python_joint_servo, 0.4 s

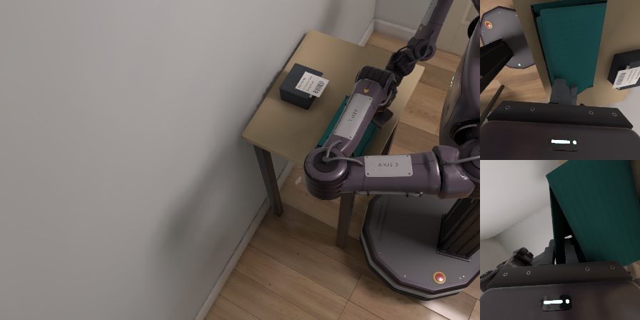R joints 54 68 -125 114 34 29 -22, 337 -81 947, 35 93 -8, -39 7 -92, 17. L joints 89 20 -99 123 -71 -13 75, 321 -33 983, 8 -23 -97, 89 -42 17, 0. Torso joints 803. Base. Camera 271 695 2184, 28 -37 -88, -93 -33 -16
right.servo_j([0.940, 1.184, -2.174, 1.984, 0.601, 0.512, -0.381])
right.gripper.move(0.017)
left.servo_j([1.555, 0.348, -1.721, 2.149, -1.236, -0.228, 1.310])
left.gripper.move(0.000)
torso.move(0.803)
base.move(0.000, 0.000, 0.000)

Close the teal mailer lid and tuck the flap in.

right.servo_j([0.937, 1.187, -2.173, 1.980, 0.606, 0.522, -0.377])
right.gripper.move(0.030)
left.servo_j([1.555, 0.348, -1.720, 2.150, -1.237, -0.229, 1.311])
